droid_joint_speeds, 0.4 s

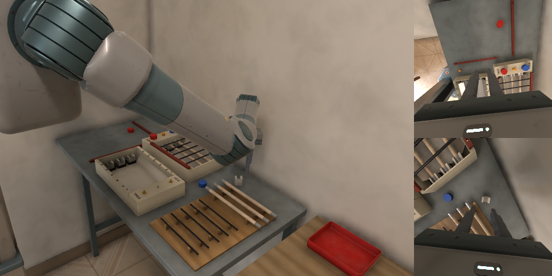R joints 49 9 -55 61 43 -90 -12, 684 -86 78, -1 0 -100, 77 -63 -1, 46. L joints 30 64 -38 117 -113 95 -49, 478 419 220, 0 0 -100, 100 1 0, 25. Torso joints 920. Base. Camera -103 -767 725, 60 66 -45, 76 -65 5

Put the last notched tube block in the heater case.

[0.05, -0.11, 0.00, -0.26, -0.01, 0.12, -0.09, 0.64, 0.00, 0.00, 0.00, 0.00, 0.00, 0.00, 0.01, 0.80, 0.000, 0.000, 0.000, 0.000]
